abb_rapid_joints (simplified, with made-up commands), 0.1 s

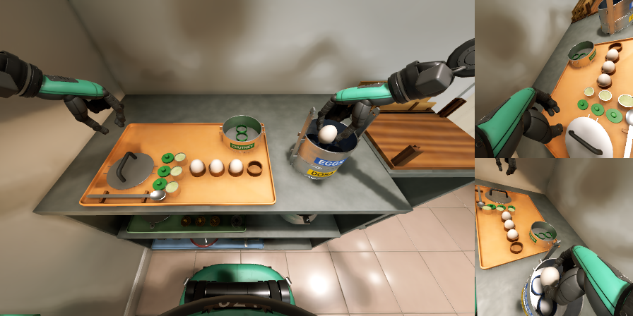R joints 84 82 -66 118 103 -61 -3, 461 -237 966, -11 14 -98, 77 63 0, 21, tips 15 22 124, 15 72 125, 6 44 66, -10 41 59, -22 41 54. L joints 96 90 -77 116 99 -62 -9, 472 322 978, 0 1 -100, -82 57 0, 22, tips 14 -29 125, 24 -65 125, 7 -66 125, -10 -40 66, -22 -39 59. Torso joints 203. Base. Head 0 42. Camera 157 0 1244, 62 0 -79, 0 -100 0
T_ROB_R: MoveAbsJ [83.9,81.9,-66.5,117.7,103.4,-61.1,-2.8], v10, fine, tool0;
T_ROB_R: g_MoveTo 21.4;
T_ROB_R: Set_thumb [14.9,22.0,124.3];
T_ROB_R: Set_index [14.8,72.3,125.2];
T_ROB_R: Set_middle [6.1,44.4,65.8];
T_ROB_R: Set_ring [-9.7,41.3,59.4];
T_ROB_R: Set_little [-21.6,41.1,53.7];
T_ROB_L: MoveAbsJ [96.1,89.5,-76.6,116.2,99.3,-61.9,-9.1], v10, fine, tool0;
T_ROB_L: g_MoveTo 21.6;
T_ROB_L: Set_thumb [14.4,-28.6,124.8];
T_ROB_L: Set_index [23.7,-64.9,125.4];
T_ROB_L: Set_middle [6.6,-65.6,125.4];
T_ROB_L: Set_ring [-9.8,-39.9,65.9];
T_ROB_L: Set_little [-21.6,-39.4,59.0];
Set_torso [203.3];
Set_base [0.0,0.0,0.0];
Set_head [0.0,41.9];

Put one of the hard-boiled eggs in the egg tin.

T_ROB_R: MoveAbsJ [82.1,82.4,-67.4,118.3,102.4,-58.7,-3.5], v80, fine, tool0;
T_ROB_R: g_MoveTo 6.5;
T_ROB_R: Set_thumb [15.8,28.4,123.5];
T_ROB_R: Set_index [16.2,66.2,124.4];
T_ROB_R: Set_middle [6.1,44.5,65.8];
T_ROB_R: Set_ring [-9.9,40.7,59.8];
T_ROB_R: Set_little [-21.3,41.2,53.6];
T_ROB_L: g_MoveTo 21.8;
T_ROB_L: Set_thumb [14.5,-28.3,124.9];
T_ROB_L: Set_middle [6.6,-65.7,125.4];
T_ROB_L: Set_ring [-9.8,-39.8,65.9];
T_ROB_L: Set_little [-21.4,-39.5,59.1];
Set_base [0.2,0.0,0.0];
